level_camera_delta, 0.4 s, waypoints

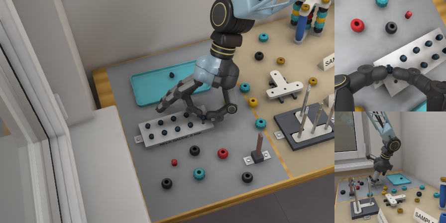R 27 901 690, -28 86 -42, -95 -19 25, 8, tips 0 -17 158, 30 114 165, 0 14 160, -30 114 166. Base. Camera 1715, -6 78 62, 100 8 0

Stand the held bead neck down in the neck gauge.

R500492500500500500492t500503498i500488508m500495497r500488507 B500500500
